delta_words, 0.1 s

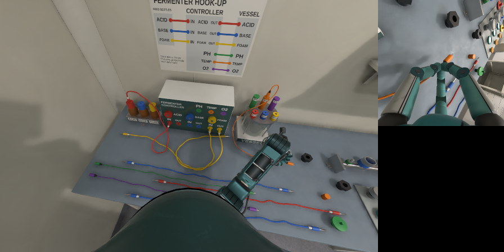R 438 626 286, 65 75 -14, 18 -32 -93, 0, tips 0 -7 153, 6 3 154, -7 4 154. Base. Camera 695, 0 79 61, 100 0 0

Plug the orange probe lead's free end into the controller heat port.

R left 16 up 25 away 8 tipaway 3 ccw 6 tipleft 2 open 1t500513493i484491490m515491490
